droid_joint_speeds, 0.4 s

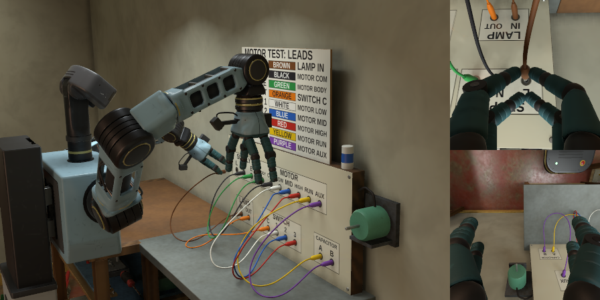R joints 18 135 4 93 -43 108 96, 320 -419 384, 0 0 -100, 0 100 0, 112, tips 19 -66 131, 19 66 131, -19 66 131, -19 -66 131. L joints 87 59 -70 119 56 -78 -33, 569 212 237, 76 -2 -65, 3 100 0, 8, tips 18 12 131, 19 -12 131, -19 -7 129, -19 8 130. Torso joints 625. Base. Camera -304 -1501 691, 45 87 -20, 88 -47 -3

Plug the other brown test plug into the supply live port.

[0.00, 0.00, 0.00, 0.00, 0.00, 0.00, 0.00, 0.00, 0.000, 0.000, 0.000, 0.000, 0.000, 0.000, 0.000, 0.000, 0.000, 0.000, 0.000, 0.000, 0.00, 0.00, 0.00, 0.00, 0.00, 0.00, 0.00, 1.00, 0.000, 0.000, 0.000, 0.000, 0.000, 0.000, 0.000, 0.000, 0.000, 0.000, 0.000, 0.000, 0.000, 0.000, 0.000, 0.000]
